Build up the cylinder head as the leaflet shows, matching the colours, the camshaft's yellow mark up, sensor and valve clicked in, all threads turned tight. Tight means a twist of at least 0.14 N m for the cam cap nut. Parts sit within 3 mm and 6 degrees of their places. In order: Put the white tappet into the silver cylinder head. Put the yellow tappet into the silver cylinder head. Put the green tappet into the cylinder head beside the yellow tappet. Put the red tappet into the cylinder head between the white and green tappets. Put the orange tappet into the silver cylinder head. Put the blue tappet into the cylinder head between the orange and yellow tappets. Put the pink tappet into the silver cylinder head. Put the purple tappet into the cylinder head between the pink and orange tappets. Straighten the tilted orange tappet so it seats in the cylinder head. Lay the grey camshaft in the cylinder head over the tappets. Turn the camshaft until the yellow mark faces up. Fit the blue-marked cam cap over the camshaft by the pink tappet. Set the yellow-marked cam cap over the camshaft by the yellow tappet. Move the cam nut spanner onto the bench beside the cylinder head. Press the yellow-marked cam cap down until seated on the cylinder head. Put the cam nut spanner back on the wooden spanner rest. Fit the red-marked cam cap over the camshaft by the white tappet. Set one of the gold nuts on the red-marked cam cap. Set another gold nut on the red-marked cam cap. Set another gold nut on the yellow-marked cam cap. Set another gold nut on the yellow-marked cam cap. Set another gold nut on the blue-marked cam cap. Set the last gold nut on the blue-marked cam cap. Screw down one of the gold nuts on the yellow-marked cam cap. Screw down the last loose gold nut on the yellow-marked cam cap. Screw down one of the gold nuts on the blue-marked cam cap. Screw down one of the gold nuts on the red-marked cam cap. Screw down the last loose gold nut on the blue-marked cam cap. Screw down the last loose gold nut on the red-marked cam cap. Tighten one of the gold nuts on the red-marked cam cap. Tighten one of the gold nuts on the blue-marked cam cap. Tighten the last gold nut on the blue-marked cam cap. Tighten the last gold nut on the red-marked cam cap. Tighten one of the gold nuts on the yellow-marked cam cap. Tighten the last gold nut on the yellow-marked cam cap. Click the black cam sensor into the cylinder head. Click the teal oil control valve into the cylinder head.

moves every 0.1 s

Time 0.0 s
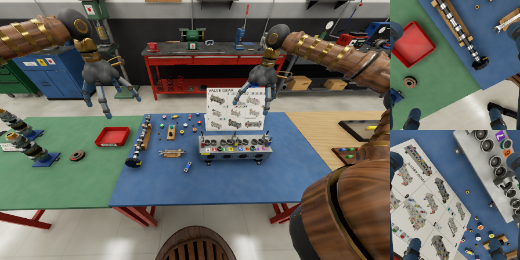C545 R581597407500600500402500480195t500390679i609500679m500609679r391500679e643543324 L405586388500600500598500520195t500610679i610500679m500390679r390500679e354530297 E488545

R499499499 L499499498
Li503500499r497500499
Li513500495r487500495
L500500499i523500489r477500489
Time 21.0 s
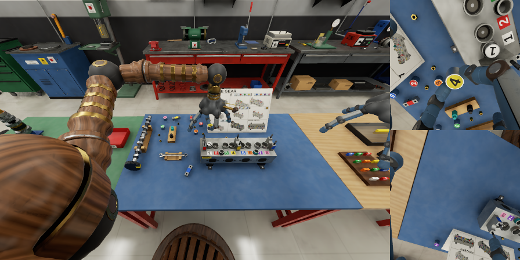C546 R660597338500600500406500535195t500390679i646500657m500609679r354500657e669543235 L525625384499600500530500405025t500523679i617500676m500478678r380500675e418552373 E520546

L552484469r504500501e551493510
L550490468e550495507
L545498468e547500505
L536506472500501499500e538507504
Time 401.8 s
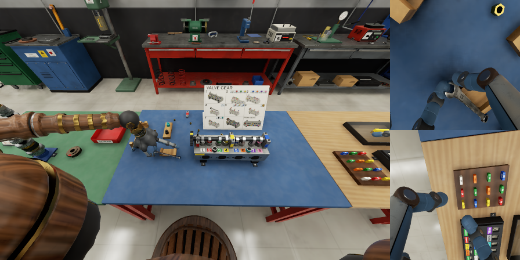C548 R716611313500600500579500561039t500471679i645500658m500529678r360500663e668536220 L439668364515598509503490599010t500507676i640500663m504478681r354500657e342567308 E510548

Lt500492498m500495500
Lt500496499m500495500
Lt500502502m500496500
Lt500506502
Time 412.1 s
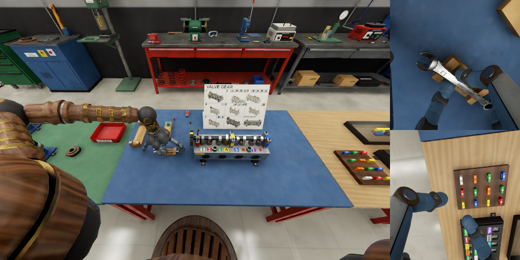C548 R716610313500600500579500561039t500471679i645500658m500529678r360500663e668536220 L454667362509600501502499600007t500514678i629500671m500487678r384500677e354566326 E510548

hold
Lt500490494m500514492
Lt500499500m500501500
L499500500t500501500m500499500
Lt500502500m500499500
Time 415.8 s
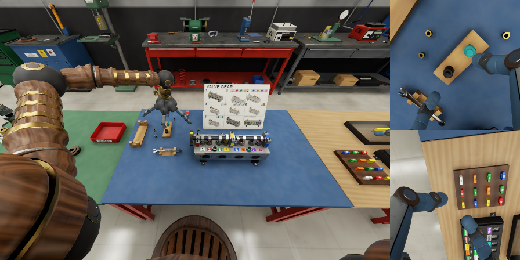C548 R716609313500600500579500561039t500471679i645500658m500529678r360500663e668536220 L454647410483599500506501600080t500550679i646500658m500450679r355500658e381551349 E510548

L505487564502502509500e551497529
L504490564502502509500e555501528
L504493562502502508500e555507525
L504497559502502507500e556512522
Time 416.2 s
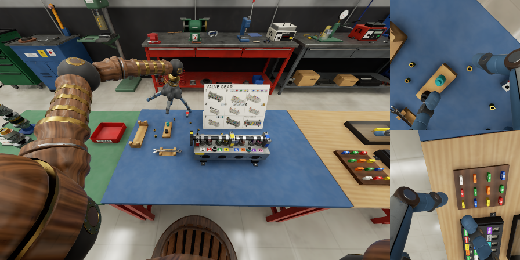C548 R716610313500600500579500561039t500471679i645500658m500529678r360500663e667536219 L456643437472596501509501600080t500550679i646500658m500450679r355500658e403552360 E510548

L501503549502501505500
L500509538502501504500
L498513522
L498514508
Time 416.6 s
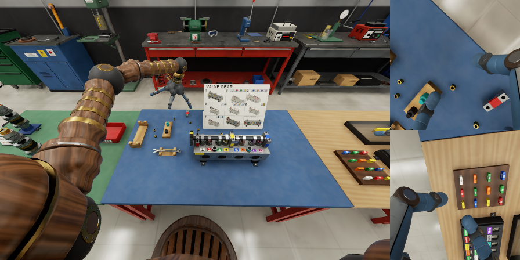C548 R715610312500600500579500561039t500471679i645500658m500529678r360500663e667536219 L457647451468595501509502600080t500550679i646500658m500450679r355500658e420558366 E510548

L498509500
L498504499
hold
L499500499
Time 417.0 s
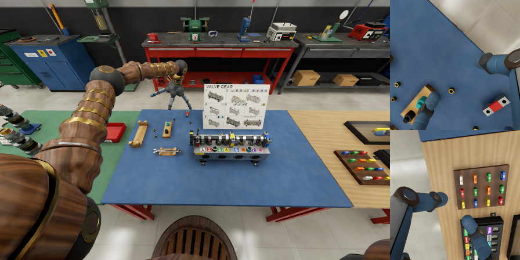C548 R716609313500600500579500561039t500471679i645500658m500529678r360500663e667536219 L457649452468595503510500600080t500550679i646500658m500450679r355500658e420560366 E510548

hold
L499505499
L500513499501500500500
L500522499e508513502
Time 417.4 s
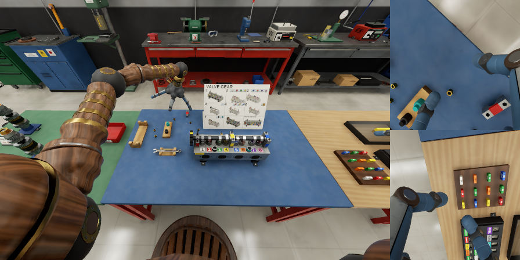C548 R716609313500600500579500561039t500471679i645500658m500529678r360500663e667536219 L457653452468595503510500600080t500550679i646500658m500450679r355500658e420562366 E510548

L500526499e510516503
L500524499e509514502
L499517499e507511501
L496508499
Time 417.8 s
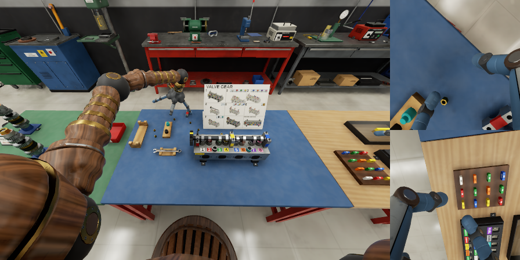C548 R716609313500600500579500561039t500471679i645500658m500529678r360500663e667535219 L457662452468595503510500600080t500550679i646500658m500450679r355500658e422566366 E510548

L492502498
L487499499
L484499499
L481500499r501500501
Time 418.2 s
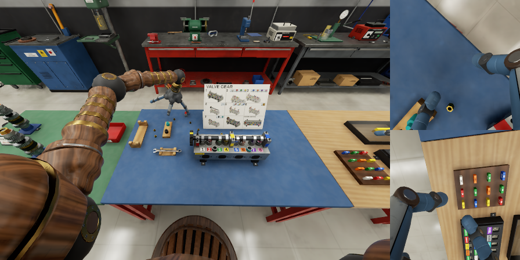C548 R716609313500600500579500561039t500471679i645500658m500529678r360500663e667535219 L452662452468595504510500600080t500550679i646500658m500450679r354500657e418566366 E510548

L481500499
L482500499r499500500
L483499500
L486499500
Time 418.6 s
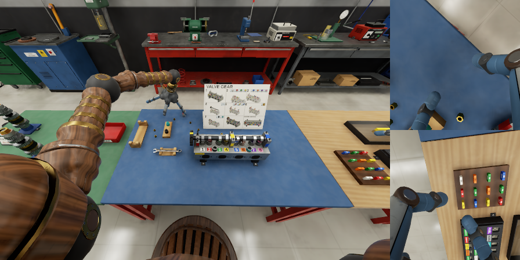C548 R716609313500600500579500561039t500471679i645500658m500529678r360500663e667536219 L445662452468595504510500600080t500550679i646500658m500450679r353500657e413566365 E510548

L490498499r501500501
L497494499
L502488499e506494501
L502484499e507490502
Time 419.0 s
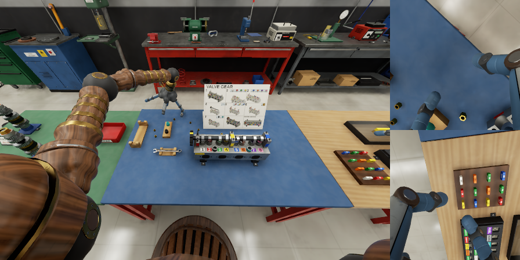C548 R716609313500600500579500561039t500471679i645500658m500529678r360500663e667536219 L444659452468595504510499600080t500550679i646500658m500450679r354500657e412565364 E510548

L503482499
L513480498500500497500
L526480497499499492500
L539485495498499485500
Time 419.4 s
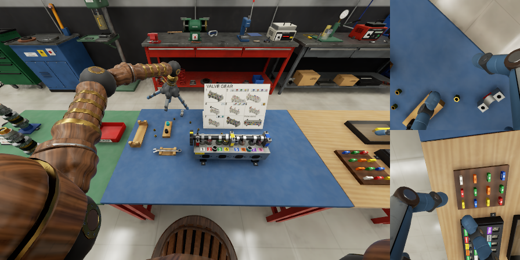C548 R716609313500600500579500561039t500471679i645500658m500529678r360500663e667535219 L453650451476597503509500600080t500550679i646500658m500450679r354500657e412560364 E510548

L547493494498499480500e501509501
L544501495498499482500e504512501
L536508495499499486500e506514502
L523513496500499492500
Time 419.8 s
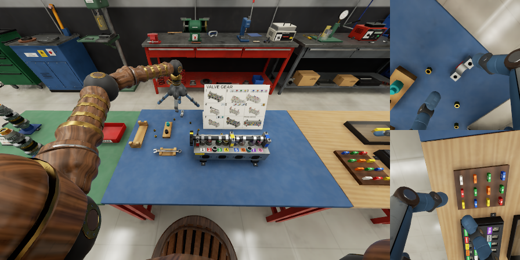C548 R716610313500600500579500561039t500471679i645500658m500529678r360500663e667536219 L471653449498600500508500600080t500550679i646500658m500450679r354500657e412565364 E510548

L511511498500500497500
L503506499
L499502499500500499500
hold
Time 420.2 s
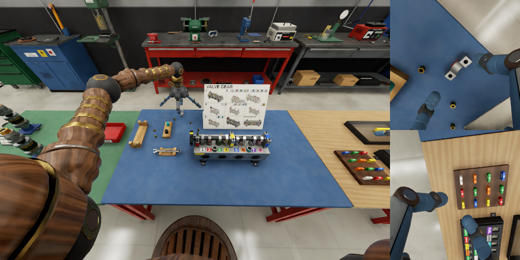C548 R716610313500600500579500561039t500471679i645500658m500529678r360500663e667536219 L473655449500600500508500600080t500550679i646500658m500450679r354500657e413567365 E510548

hold
L493496499500500502500
L486494500501500505500
L477491502501501509500
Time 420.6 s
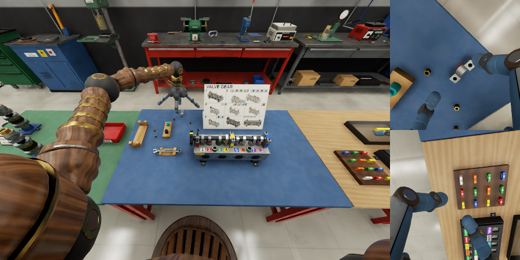C548 R716610313500600500579500561039t500471679i645500658m500529678r360500663e667536219 L469654449495600501508500600080t500550679i646500658m500450679r354500657e412566364 E510548

L468491504501501512500
L459496504502501516500e507491502
L454504504502501517500e507494502
L463513503501501514500e508502501
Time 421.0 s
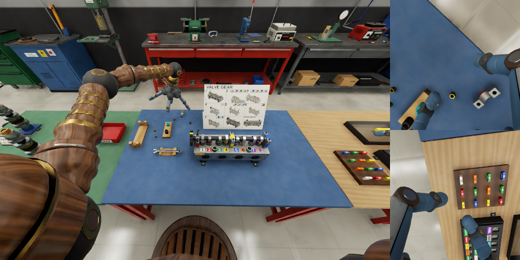C548 R716610313500600500579500561039t500471679i645500658m500529678r360500663e667536219 L451654452473596503509499600080t500550679i646500658m500450679r354500657e413562365 E510548

L475522502501500509500e509513503
L488522501e508514502
L495517499e507511503
L496509498
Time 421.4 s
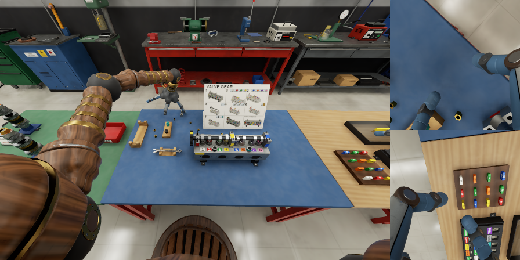C548 R716609313500600500579500561039t500471679i645500658m500529678r360500663e667536219 L446662452468595504509500600080t500550679i646500658m500450679r354500657e414565365 E510548

L494502499
L491499499
L489499499
L488500500
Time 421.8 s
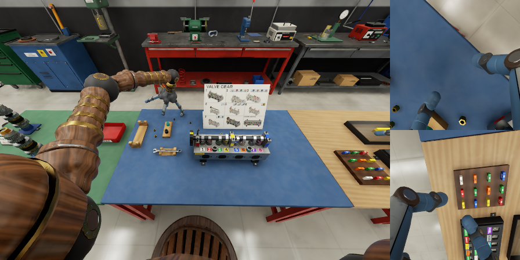C548 R716609313500600500579500561039t500471679i645500658m500529678r360500663e667536219 L442662453468595504510499600080t500550679i646500658m500450679r354500657e412566364 E510548

L489500500
L489500499
L489499499
L489499500
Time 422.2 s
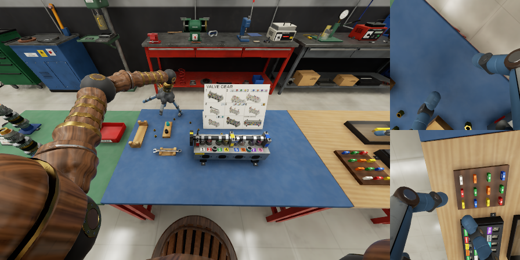C548 R716609313500600500579500561039t500471679i645500658m500529678r360500663e667536219 L438662453468595504509499600080t500550679i646500658m500450679r353500657e409566363 E510548

L489499500
L490500499
L492499499
L498493499
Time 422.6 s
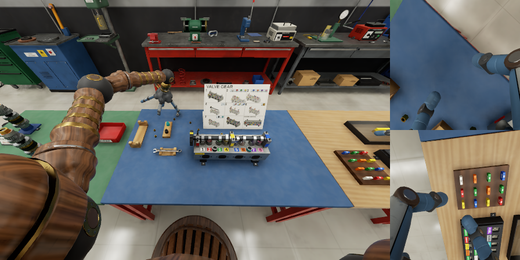C548 R716609313500600500579500561039t500471679i645500658m500529678r360500663e667536219 L435662453468595504509499600080t500550679i646500658m500450679r354500657e407566363 E510548

L504486499e508493503
L512479499500500498500e507490502
L519475498499500495500e507491502
L533481495498499489500e505496500
